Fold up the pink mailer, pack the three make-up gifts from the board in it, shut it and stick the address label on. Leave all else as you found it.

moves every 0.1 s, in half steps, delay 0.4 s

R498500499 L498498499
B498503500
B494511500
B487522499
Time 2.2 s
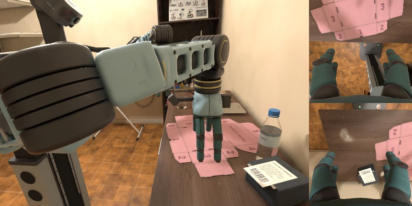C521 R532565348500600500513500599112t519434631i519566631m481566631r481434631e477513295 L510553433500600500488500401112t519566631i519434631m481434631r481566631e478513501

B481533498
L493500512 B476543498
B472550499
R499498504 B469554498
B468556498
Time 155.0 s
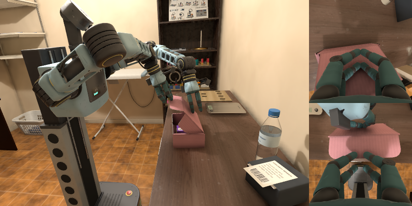C521 R514569445537593496491500400012t519486631i519514631m481514631r481486631e468504376 L547583440516592464484467407000t519506631i519493630m481494629r481507630e493519520

R492540500498500451500 L518542499
R494542500497500449500
R498540499497500449500
R500536500497500449500 Lr500496499
R504532501498500452500 L498502499
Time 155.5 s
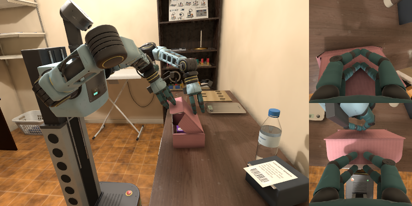C521 R516577445555583495493499400012t519486631i519514631m481514631r481486631e469504377 L551587441517592465486467407000t519506631i519493630m481493630r481507630e494522519

R508530500499500461500
R510526499500500479500
R510522499499500498500t500499500
R510520499501500518500 L496502499t500499499
R510520499501500531500e498502480 L494502500
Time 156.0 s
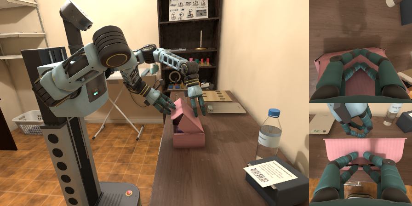C521 R517583445580560494493500400012t519486631i519514631m481514631r481486631e472506385 L551589441517592465486467407000t519506631i519493630m481494629r481507630e494523518

R506522498502500535500e498502480 L492504500
R500526500502500533500i500500501 L490506501t500498499
R494530500502500527500 L488508502
R492530500502500520500 L487508500
R490530501502500514500i500501501 L485508500
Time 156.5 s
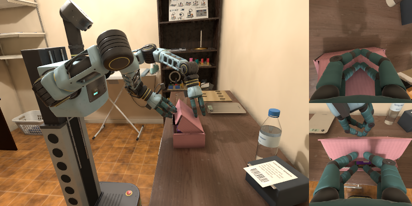C521 R518588445574567495493500400011t519486631i519514630m481514631r481486631e473508385 L551589441517592465486467407000t519507630i519494630m481493630r481506630e494523518

R490532501500500508500 L485510500
R492534500i500502501 L485510500
R491532498 L487510500r500497499
R481522499 L489508499
R466512500i500502501
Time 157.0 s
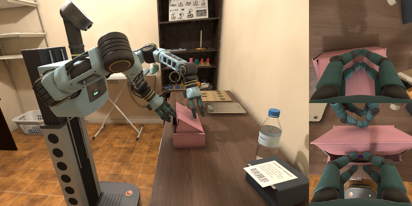C521 R517594445565576496493500400011t519486631i519513631m481514631r481486631e474510384 L549590441517592465486467407000t519507630i519494630m481494629r481506630e494523520

R450496492 L489494499
R440486482i500503501 L484480501
R449484482i500501500 L463470503
R467490487 L442466503
Ri500499499 L440490503
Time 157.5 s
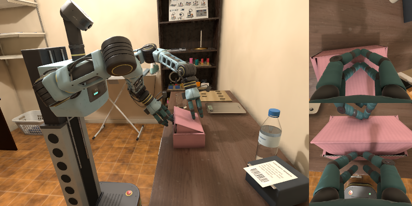C521 R512598445564576495493500400012t519486631i519514631m481514631r481486631e475512385 L548591441517592465486467407000t519507630i519494630m481494629r481507631e494523520

R495498497 L455518503
L473538502e501504502
L485544500
L494542500
L496536499
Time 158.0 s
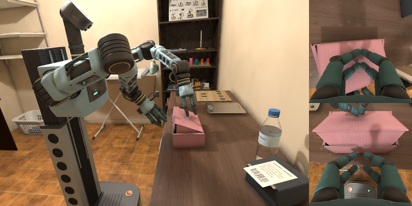C521 R505596443564576496493500400012t519486631i519514631m481514631r481486631e474510382 L540588441518592465486467407000t519507630i519494630m481494629r481507631e492518525

L498526499r500497498
hold
hold
hold
hold
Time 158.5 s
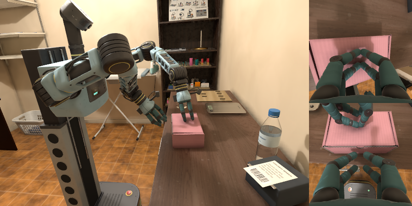C521 R505596442564577495493500400012t519486631i519514631m481514631r481486631e474510382 L538595442517592465486467407000t519507630i519494630m481495629r481507631e493520524

R500466471m500501500e479472465 L494482516519498515500i500504499m500499501
R507436441502502501500e455454428 L488460535536496531500
R542436418509510503500 L486436552539496534500
R580458411517518509500 L485426561531498528500
R611482410522524512500 L492422571520498517500m500502499
R626492412525526513500 L500428575
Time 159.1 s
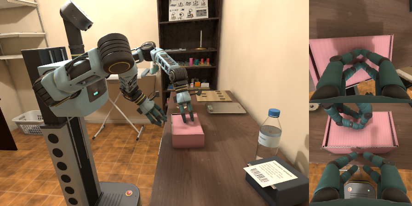C521 R506594441564577495493500400012t519486631i519514631m481514631r481486631e471507378 L538595443514594469488471405000t519507630i519494630m481494629r481508630e493519522

R630494411525528513500 L501446558
R632494410525528513500i500501500r500499500e493534462
R631494408526528511500e502534479
R631496408526528511500
R632496410526530511500
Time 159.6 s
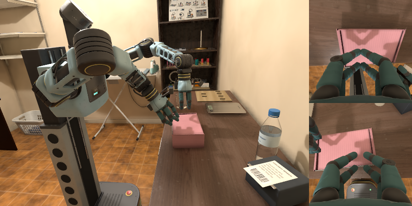C521 R524587423558582497480511403012t519486631i519514631m481514631r481486631e464509360 L536582456500599486493486401000t519507630i519494631m481493629r481507630e490514526

R632496410527530513500 Lr500496499
R630494413527528513500 L499498502
R625494410528530510500t500498500i500502500m500502500r500499500
R593498401531536505500 Li500503498
R556502387535544500500t500496500i500504500m500504500r500496500
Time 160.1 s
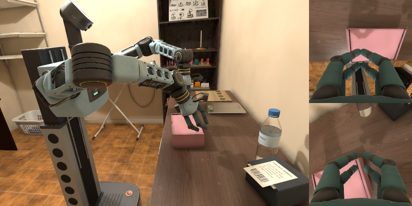C521 R550587404549587502459525412013t519486631i519515631m481514631r481485631e466517358 L536579459499599487493487401000t519507630i519494631m481493629r481507630e490513527

R510504372542556494500i500503500r500497500
R476506359547564490500t500496500i500504500m500505500r500495500 Lm500503499
R458504352548568488500t500497500
R449512352548566486500t500496500i500504500m500505500r500495500e417518406
R453538364541548477500m500503500r500497500e415530417
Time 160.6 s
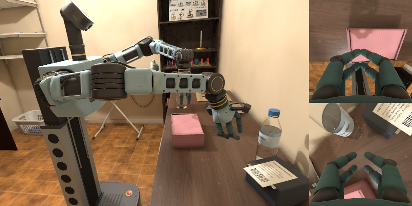C521 R570586387545589509441537429017t519483631i519517631m481516631r481484631e471527362 L536579459499599487493486401000t519507630i519494630m481493629r481506630e490513527

R461564382530528468500
R474560420517512472500t500499500
R485536457i500501500
hold
hold
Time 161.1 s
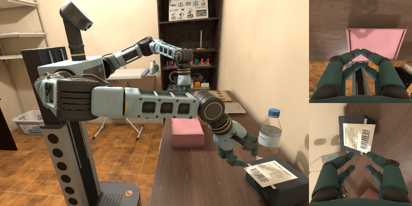C521 R563590355560578515425562478028t519478631i519522631m481522631r481478631e452532341 L536579459499599487493487401000t519507630i519494630m481493630r481506630e490513527

hold
R497498503
hold
hold
hold
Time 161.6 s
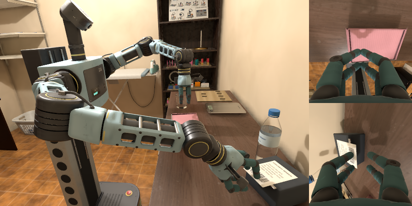C521 R561596348568571516431570484030t519477631i519523631m481523631r481477631e449536338 L536579459499599487493487401000t519507630i519494630m481493630r481506630e490513527

hold
R517498507t500502499i500497499m500496499r500505499
R534500511t500506499i500491498m500491498r500510498
R550502514500502500500t500501500i500498500m500498500r500503500
R551502516t500504499i500493498m500493498r500507498 L499500504
R537500512t500500501i500499500m500499500r500501500 Lr500496499
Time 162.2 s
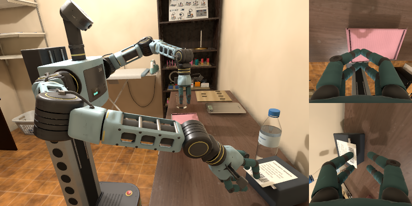C521 R561596348568571516431570484029t519477631i519523631m481522631r481478631e449536338 L536579459499599487493487401000t519507630i519494630m481493630r481506630e490513527

R519498509t500505499i500493498m500493498r500507498
Rt500500501i500500501m500500501r500499500
Rt500504500i500499501m500498501r500502501 Lm500504499
Rt500503501i500499502m500499502r500501502
Rt500504500m500498501
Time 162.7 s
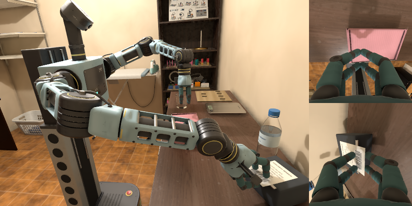C521 R570597350568571516430570484018t519482631i519516629m481515630r481485630e457539344 L536579459499599487493487401000t519507630i519494630m481493630r481506631e490513527

Rt500504501i500497501m500496501r500504501
Rt500505500i500496500m500495500r500505500
Rt500505500i500495500m500495500r500506500
Rt500506500i500495500m500495500r500506500
Rt500505500i500495500m500495500r500501500
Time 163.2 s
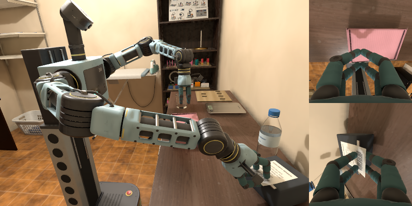C521 R570597350569571516431570485011t519487631i519514631m481513631r481488631e457539344 L536579459499599487493487401000t519507630i519494630m481493630r481506631e490513527

Rt500500499i500495500m500500499 Lm500503499
Rt500503498i500495498m500494497r500507497
Rt500507496i500490495m500489494r500514494
Rt500512495i500486492m500484492r500519491
hold
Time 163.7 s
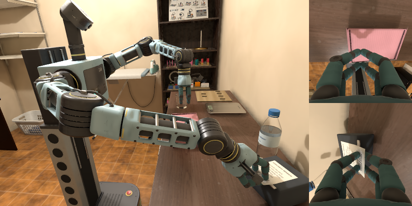C521 R570596350569571516431570485001t519492632i519509632m481509632r481491632e457539344 L536579459499599487493487401000t519507630i519494630m481493630r481506631e490513527

Rr500518491
hold
Rr500517491
hold
hold
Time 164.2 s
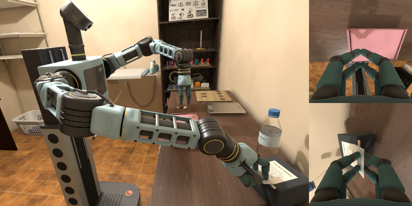C521 R570596350569571516431571485000t519493630i519506630m481507630r481493631e457539344 L536579459499599487493487401000t519507630i519494630m481493630r481506631e490513527

R492486500499500498500
R489468499499500496500
R485440500501500496500
R485416498500500494500
R488402502502500493500
R493400506502496493500
R508406533508476491500
R518418566513454488500m500488494r500517491
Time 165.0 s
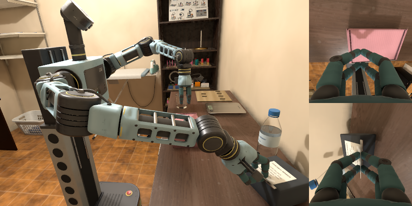C521 R569591349570569516432572485000t519494630i519506630m481505630r481494631e454535342 L536579459499599487493487401000t519507630i519494630m481493630r481506631e490513527

R488444593517440487500
R447468608518438484500
R409486613516440485500
R390492614516442485500
R386496616517442487500
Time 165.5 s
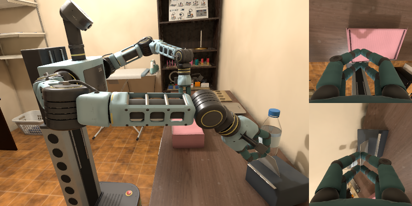C521 R570572355571564529439577479000t519494630i519506630m481505630r481494631e454534342 L536579459499599487493487401000t519507630i519494630m481493630r481506631e490513527

R389500619517442487500e462524478
R407508628517438487500
R425516639519434486500
R442522647519432486500
R450526653521430485500
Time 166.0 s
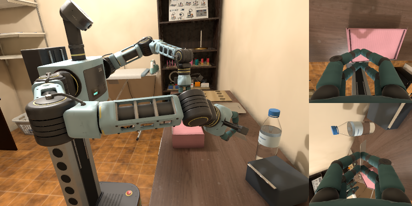C521 R553570378558553562459585467000t519494630i519506630m481505630r481494631e444539335 L536579459499599487493487401000t519507630i519494630m481493630r481506631e490513527

R452526654521430485500
R454524647521434485500
R466516608514452490500
R479508561508474493500
hold
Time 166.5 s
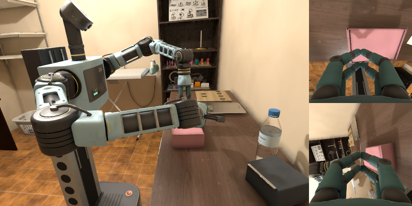C521 R539573407528539588484592464000t519494630i519506630m481505630r481494631e451547340 L536579459499599487493487401000t519507630i519494630m481493630r481506631e490513527

R493500506
Rm500489495
hold
hold
hold
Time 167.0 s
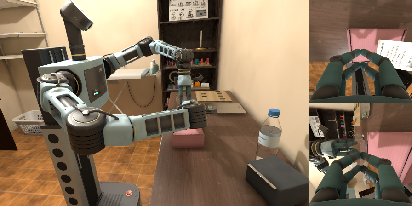C521 R534575424507531595498595469000t519494630i519506630m481505630r481494631e458551347 L536579459499599487493487401000t519507630i519494630m481493630r481506631e490513527

R497498503
hold
hold
hold
R499526511e509504510
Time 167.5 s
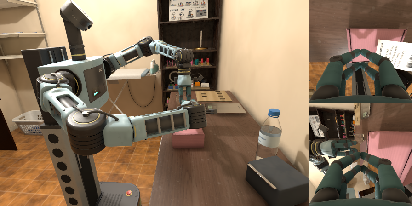C521 R534575424507531595498595469000t519494630i519506630m481506630r481494631e458552347 L536579459499599487493487401000t519507630i519494630m481493630r481506631e490513527

R499552519498500501500 L498502499
R499572525494500500500 L497518482
R501574525487500500500 L495538464
R500562521480500502500 L495554449
R498548513475500501500 L495562447
R498526507480500502500 L494564458i500504499
R497512503 L496562472
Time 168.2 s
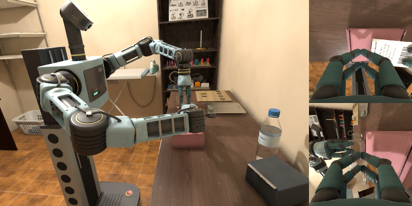C521 R534583427507532594498595468000t519494630i519506630m481506630r481494631e459554349 L536580458499599487493487401000t519507630i519494630m481493630r481506631e491514525

L495554485e508524479
Rt500507497i500491496m500491497r500513494 L496542495e506518486
Rt500502499i500497499m500497499r500505498 L498526499e503510491
Rt500499500i500501500m500501500r500499500
Rt500497500i500503500m500503500r500497500 Li500502499
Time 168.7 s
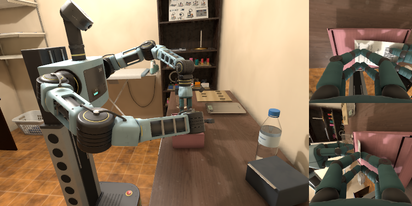C521 R534591429506543590497590457000t519494630i519506630m481506630r481494631e461553350 L536593449499599487493487401000t519507630i519494630m481493630r481506631e494520517

Rt500495500i500505500m500505500r500495500
Rt500492500i500509500m500508500r500491499
Rt500494501i500510501m500506500r500493500
Ri500510501 Lt500498499i500501500
Ri500507501
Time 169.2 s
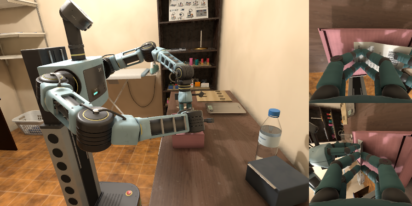C521 R534591429506544590497590456000t519492630i519507630m481508631r481492631e461553351 L535596449500599487493487401000t519508631i519495629m481493630r481506631e494520517

Ri500505501
hold
Ri500502501
Ri500501501
Ri500500501 Lt500498499
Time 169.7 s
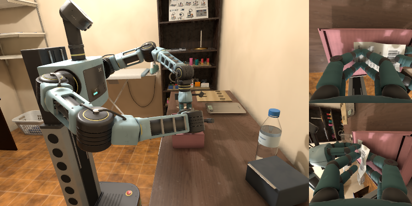C521 R534591429506544590497590456017t519485631i519518631m481515631r481485631e461553351 L535596449500599487493487401000t519508630i519495629m481493630r481506631e494520517

Ri500499500m500499500 Lr500497498
Ri500498500 Li500500499
hold
R499500496i500498500
R497500484i500498500
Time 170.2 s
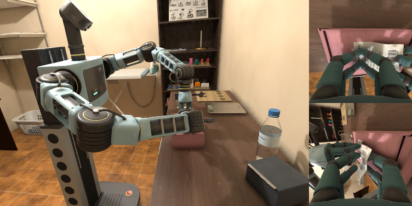C521 R534591429506544590497590456018t519485631i519519632m481515631r481485631e461553351 L535596449500599487493487401000t519508630i519495629m481493630r481506631e494520517

R498500473
R498500465
R497498463i500498499 Lt500491496i500511495m500513494r500485493
R497498463 Lt500483491i500522487m500523486r500475485
R495488456493500498500t500498500i500500499m500502500r500499500 Lt500480489i500527483m500528482r500471481
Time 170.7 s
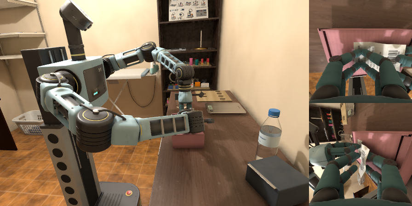C521 R534591428506544590497590456016t519485631i519517632m481515631r481485631e461553350 L535597449499599487493487401000t519508630i519495628m481494629r481507630e494521516

R492472444479500500500i500501500 Lt500480489i500527483r500471481
R484460434468502497500t500496500i500504500m500505500r500496500 L498496499t500501502i500497503m500499502r500500501
R472458429461502495500 L497482497m500500502
R464462427458504492500t500495500i500506500m500506500r500494500 L496476480t500499502i500498503r500499501
R455464428457504490500m500504500 L495480449t500498498i500501499m500503498r500495497
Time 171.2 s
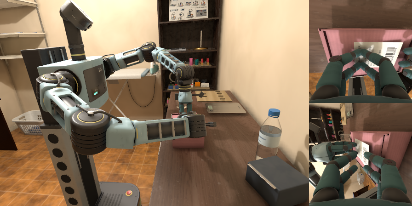C521 R534591421506544589497590456014t519485631i519515631m481515631r481485631e459552348 L536597449500599487493487401000t519506629i519496628m481495629r481505630e494521517

R453464428457504488500t500494500i500506500m500506500r500494500e448446459 L494496439t500489494i500515492m500516491r500482491
R453464428457502488500m500504500 L494518454t500482489i500527483m500527483r500471482
R453466428457502488500t500494500i500506500m500506500r500494500 L496526478t500479488i500529481m500530480r500469479
R454466430455502489500 L499522496t500480489
R462470443464502490500 L498502501t500484491i500524485m500525484r500474483
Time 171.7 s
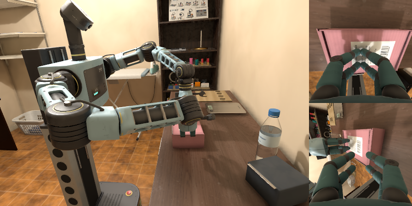C521 R528584405511567573499574432027t519479631i519521631m481522631r481479631e448540338 L535594444499599487493487401000t519507631i519493631m481494631r481506631e494520512

R476482463475502495500 L498486499t500490495i500514492m500516491r500483490
L496478480t500497499i500505498m500507497r500492496
L495478447t499500500i500500499m500502499r500497499
L494494437r500497498
L493518450t500500499i500501499m500502498r500497498
